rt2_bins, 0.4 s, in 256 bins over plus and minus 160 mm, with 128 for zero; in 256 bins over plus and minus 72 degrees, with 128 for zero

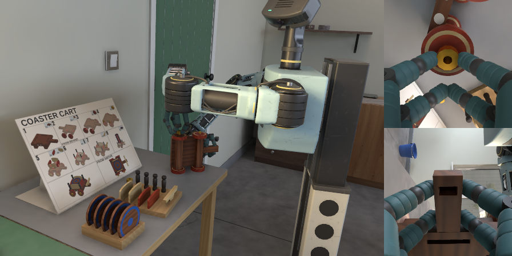R 308 -192 76, -51 86 0, 1 0 100, 19, tips 18 -17 130, 19 18 130, -19 18 130, -19 -17 130. L 429 -83 171, -1 -1 -100, -77 64 0, 16, tips 18 16 130, 19 -17 130, -19 -6 126, -19 6 126. Base. Camera 157 1051 533, 17 -94 -28, -98 -20 5

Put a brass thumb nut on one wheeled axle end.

0 128 128 128 128 128 128 246 128 128 128 128 128 128 128 128 128 128 128 128 130 125 128 129 128 107 208 128 142 133 128 106 137 128 117 133 128 139 133 128 128 128
